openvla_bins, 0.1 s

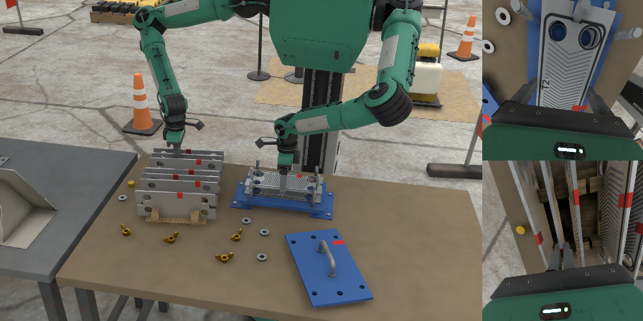R -231 -12 1769, -1 85 53, -8 52 -85, 5. L 150 65 1671, -1 85 53, 19 -52 83, 99. Base. Camera 1879, 1 -85 -53

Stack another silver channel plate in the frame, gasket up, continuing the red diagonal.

128 128 128 128 128 128 0 128 134 132 128 128 128 207 128 128 128
